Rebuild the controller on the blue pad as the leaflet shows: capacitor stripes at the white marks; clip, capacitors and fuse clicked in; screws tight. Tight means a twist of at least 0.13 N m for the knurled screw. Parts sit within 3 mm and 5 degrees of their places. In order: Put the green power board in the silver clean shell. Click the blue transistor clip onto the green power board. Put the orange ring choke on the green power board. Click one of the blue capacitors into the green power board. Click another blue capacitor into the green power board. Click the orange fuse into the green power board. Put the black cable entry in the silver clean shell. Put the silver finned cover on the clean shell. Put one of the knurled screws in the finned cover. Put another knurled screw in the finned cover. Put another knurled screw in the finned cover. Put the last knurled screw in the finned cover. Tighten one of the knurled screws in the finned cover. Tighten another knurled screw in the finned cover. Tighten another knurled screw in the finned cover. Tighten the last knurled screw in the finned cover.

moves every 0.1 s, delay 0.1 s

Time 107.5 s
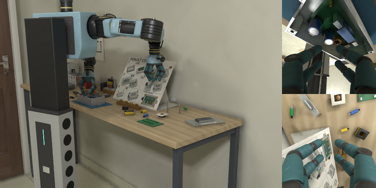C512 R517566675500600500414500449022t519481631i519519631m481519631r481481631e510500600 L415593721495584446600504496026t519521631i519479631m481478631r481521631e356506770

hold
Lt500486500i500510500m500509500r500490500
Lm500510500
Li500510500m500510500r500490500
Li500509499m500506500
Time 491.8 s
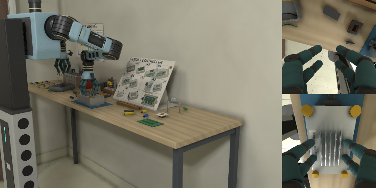C512 R419594724500600500577500564057t519464631i519537631m481537631r481464631e462525662 L367568777500600500582500442027t518522631i519478631m481478631r481522631e292499776

hold
R500497499
R500494498
R500488498
R500483498
R500479499
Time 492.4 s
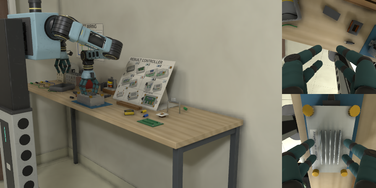C512 R419592724500600500577500564057t519464631i519537631m481536631r481464631e462524661 L367568777500600500582500442027t518522631i519478631m481478631r481522631e292499776

R500479499
R500482499
R500487499
R500492499
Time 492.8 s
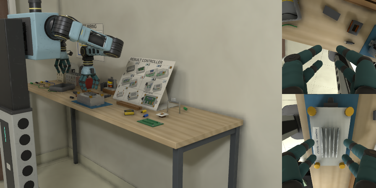C512 R419586724500600500577500564057t519464631i519537631m481536631r481464631e463522661 L367568777500600500582500442027t518522631i519478631m481478631r481522631e292499776

hold
hold
hold
R500495498
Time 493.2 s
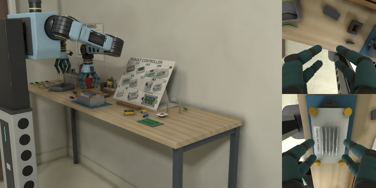C512 R419584724500600500577500564057t519464631i519537631m481536631r481464631e463521662 L367568777500600500582500442027t518522631i519478631m481478631r481522631e292499776

R501490496
R505484491
R509479484
R516477476
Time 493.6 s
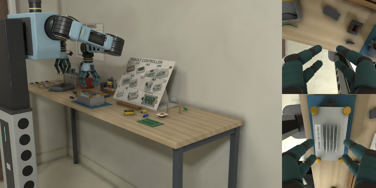C512 R420580723500600500577500564057t519464631i519537631m481536631r481464631e464520661 L367568777500600500582500442027t518522631i519478631m481478631r481522631e292499776

R520477469e518486470
R524478464e519485463
R525479461e518484459
R524480463
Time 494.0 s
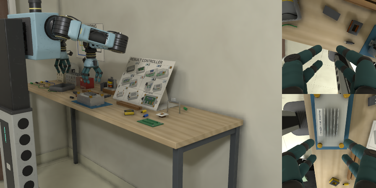C512 R427573713500600501577499564057t519464631i519537631m481536631r481464631e470516651 L368568777500600500582500442027t518522631i519478631m481478631r481522631e292499776

R522483466
R517486473
R512490480
R507494488
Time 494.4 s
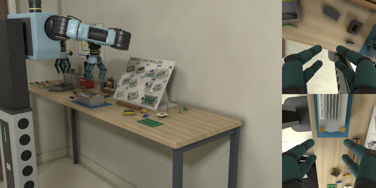C512 R433567702500600501577499564057t519464631i519537631m481536631r481464631e474512638 L368568777500600500582500442027t518522631i519478631m481478631r481522631e292499776

hold
hold
hold
hold
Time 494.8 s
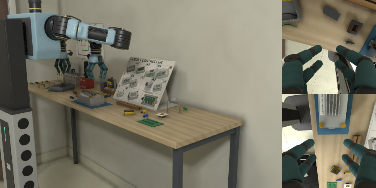C512 R435566700500600500577500564057t519464631i519537631m481536631r481464631e475511635 L368568777500600500582500442027t518522631i519478631m481478631r481522631e292499776

hold
hold
hold
hold
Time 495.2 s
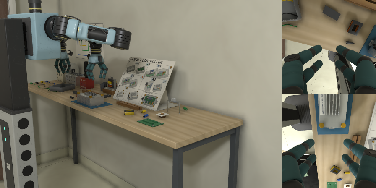C512 R435566700500600500577500564057t519464631i519537631m481536631r481464631e475511635 L368568777500600500582500442027t518522631i519478631m481478631r481522631e292499776

hold
hold
hold
hold
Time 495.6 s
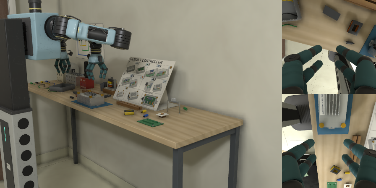C512 R435566700500600500577500564057t519464631i519537631m481536631r481464631e475511635 L368568777500600500582500442027t518522631i519478631m481478631r481522631e292499776

done
